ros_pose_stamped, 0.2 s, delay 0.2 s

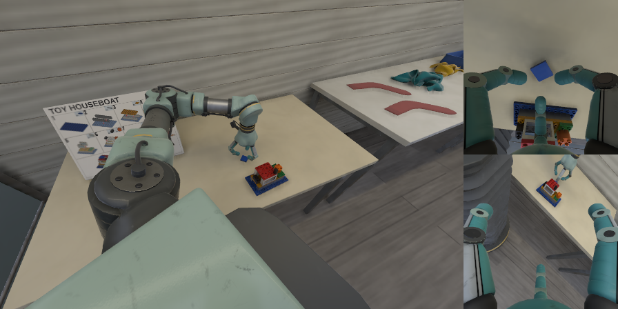R 385 -188 275, -4 82 -56, 100 3 -2, 142, tips 0 -82 147, 71 41 147, -71 41 147. L 432 369 39, 0 0 -100, 91 42 0, 44, tips 0 30 132, 26 -15 132, -26 -15 133. Base. Camera 77 59 572, 44 49 -75, 75 -67 0
right_pose: {position: {x: 0.3853, y: -0.1877, z: 0.2747}, orientation: {x: -0.620, y: -0.630, z: -0.317, w: 0.342}}
right_gripper: {position: 0.1421}
right_thumb: {thumb_x: 0.0000, thumb_y: -0.0818, thumb_z: 0.1467}
right_index: {index_x: 0.0707, index_y: 0.0408, index_z: 0.1467}
right_middle: {middle_x: -0.0707, middle_y: 0.0408, middle_z: 0.1467}
left_pose: {position: {x: 0.4320, y: 0.3693, z: 0.0390}, orientation: {x: -0.540, y: -0.842, z: 0.000, w: 0.000}}
left_gripper: {position: 0.0439}
left_thumb: {thumb_x: 0.0000, thumb_y: 0.0301, thumb_z: 0.1324}
left_index: {index_x: 0.0261, index_y: -0.0149, index_z: 0.1325}
left_middle: {middle_x: -0.0256, middle_y: -0.0150, middle_z: 0.1327}
base: {forward: 0.0000, left: 0.0000, turn_left: 0.000}

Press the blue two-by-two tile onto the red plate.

right_pose: {position: {x: 0.3852, y: -0.1876, z: 0.2747}, orientation: {x: -0.620, y: -0.630, z: -0.318, w: 0.342}}
left_pose: {position: {x: 0.4321, y: 0.3694, z: 0.0011}, orientation: {x: -0.543, y: -0.839, z: 0.000, w: 0.001}}
left_gripper: {position: 0.0437}
left_thumb: {thumb_x: 0.0000, thumb_y: 0.0301, thumb_z: 0.1323}
left_index: {index_x: 0.0264, index_y: -0.0146, index_z: 0.1328}
left_middle: {middle_x: -0.0256, middle_y: -0.0146, middle_z: 0.1331}
base: {forward: 0.0000, left: -0.0001, turn_left: 0.000}
